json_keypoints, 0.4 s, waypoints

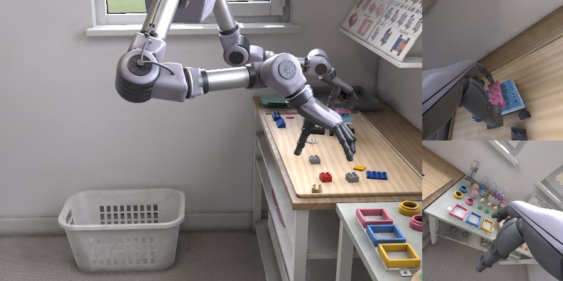R 397 -407 255, 0 0 -100, 100 0 0, 96, tips 15 -12 123, 26 105 124, 5 106 125, -16 106 122, -40 102 103. L 521 471 100, 0 -2 -100, -95 -31 1, 35, tips 14 -13 114, 24 -80 114, 5 -45 63, -12 -43 56, -28 -40 50. Base. Camera 306 -1675 732, -13 93 -34, 99 13 -1
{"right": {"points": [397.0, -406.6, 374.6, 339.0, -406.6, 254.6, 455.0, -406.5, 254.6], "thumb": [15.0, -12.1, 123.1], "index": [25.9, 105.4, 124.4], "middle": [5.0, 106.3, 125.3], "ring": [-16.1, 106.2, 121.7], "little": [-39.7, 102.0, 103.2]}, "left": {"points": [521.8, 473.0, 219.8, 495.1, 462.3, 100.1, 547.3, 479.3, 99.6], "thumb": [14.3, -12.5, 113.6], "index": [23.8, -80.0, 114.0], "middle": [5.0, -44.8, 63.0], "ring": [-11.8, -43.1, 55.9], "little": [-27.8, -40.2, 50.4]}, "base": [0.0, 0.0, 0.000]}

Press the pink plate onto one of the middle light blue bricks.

{"right": {"points": [396.9, -406.3, 374.5, 338.9, -406.3, 254.5, 454.9, -406.2, 254.4]}, "left": {"points": [518.3, 477.9, 215.0, 498.7, 466.6, 95.5, 536.6, 478.7, 94.8], "thumb": [17.6, -34.6, 108.6], "index": [21.8, -58.9, 106.9], "middle": [5.0, -44.9, 62.9], "ring": [-11.7, -43.1, 55.8], "little": [-27.7, -40.2, 50.3]}, "base": [0.0, -0.2, 0.000]}
